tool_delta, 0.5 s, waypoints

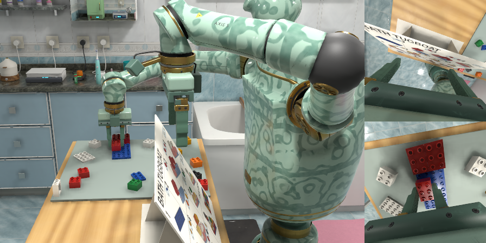R -230 581 1337, -1 100 0, 99 1 15, 31. L -8 305 772, 1 100 0, -15 0 99, 110. Base. Camera 619, 0 35 94, 100 0 0

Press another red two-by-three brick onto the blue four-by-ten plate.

R499500501499500500489 L503501500500500500500 B500500500
